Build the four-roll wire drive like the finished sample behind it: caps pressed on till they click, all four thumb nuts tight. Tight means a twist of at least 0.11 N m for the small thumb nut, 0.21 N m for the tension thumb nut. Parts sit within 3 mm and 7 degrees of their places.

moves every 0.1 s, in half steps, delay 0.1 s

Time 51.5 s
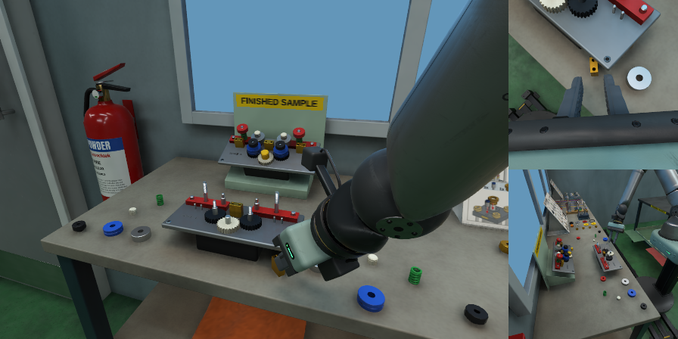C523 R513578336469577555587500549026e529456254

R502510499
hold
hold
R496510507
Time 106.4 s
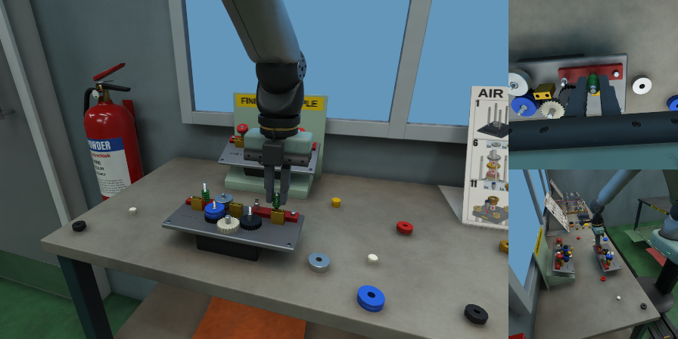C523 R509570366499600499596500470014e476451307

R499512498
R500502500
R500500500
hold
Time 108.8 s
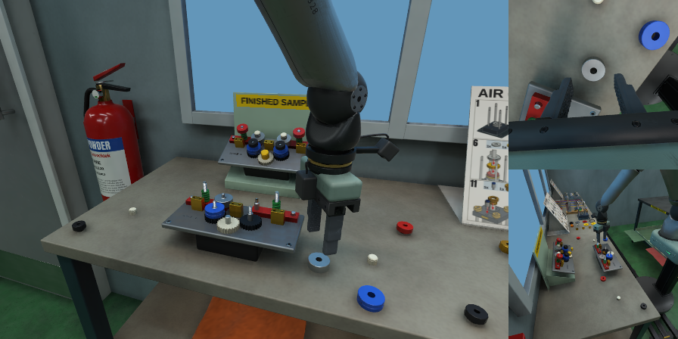C523 R526577347499600500522500403051e478453308

R500504500
hold
hold
R500512500
R500528500499500498500
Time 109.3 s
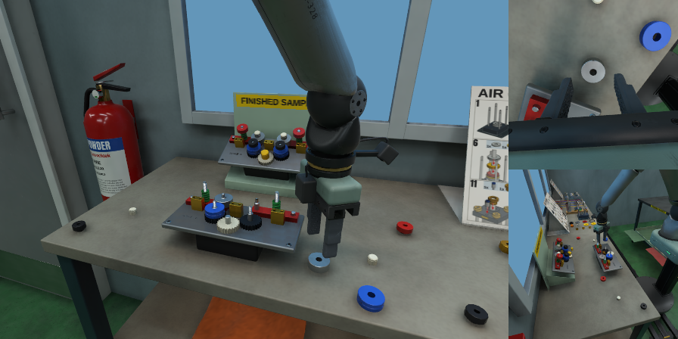C523 R526578347499600500523500403051e479453308

R500540500
R498544501
R499536498
R500522500
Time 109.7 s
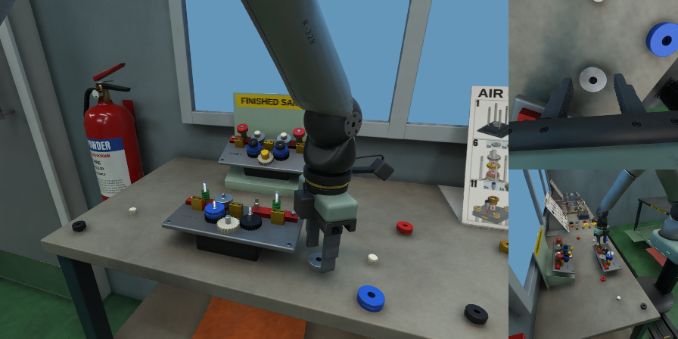C523 R526586347500600499523499403051e481457312

R500508500
R500502500
hold
R500500500500500500481
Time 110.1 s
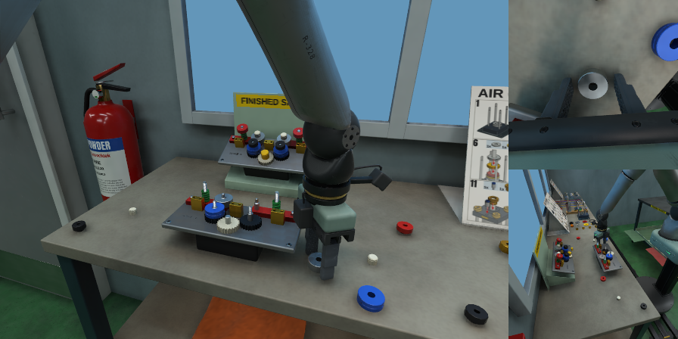C523 R526589346500600499523499403051e482459314

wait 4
R500500500500500500496
hold
hold
R500486500
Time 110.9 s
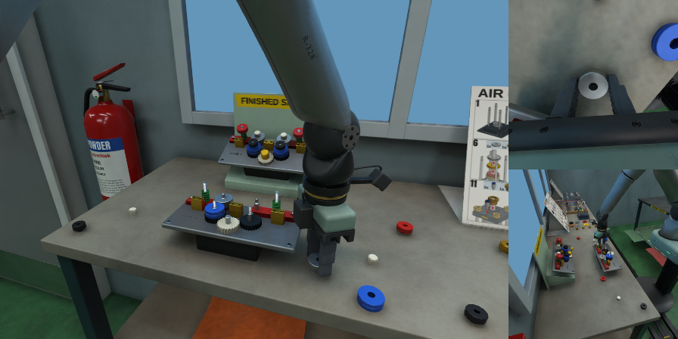C523 R526589346500600499523499403036e482459314

R500468500
R500444500
R499424502
R485418514
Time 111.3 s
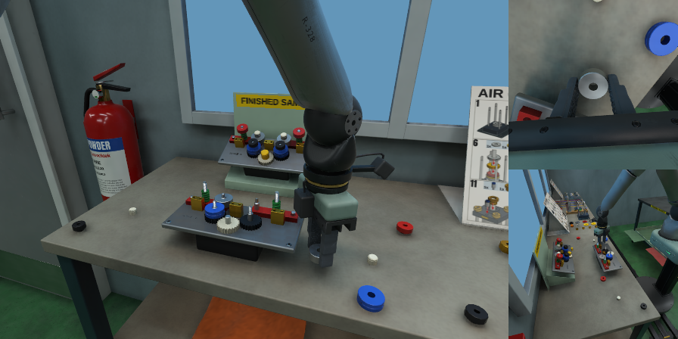C523 R526582346500600499523499403036e480455310

R468424527
R451436542
R439448553500502500500
R432458557
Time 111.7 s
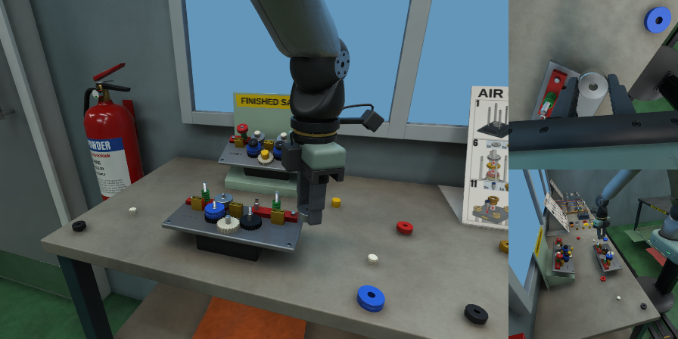C523 R520566352500600499523499403036e471448303

R432462557
R441470550
R451480542
R466492529
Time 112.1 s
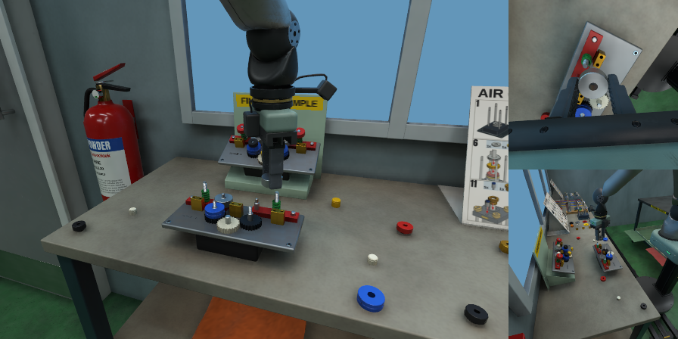C523 R505557364501600499522499402036e463447302

R478500518
R488504509
R495504505
hold
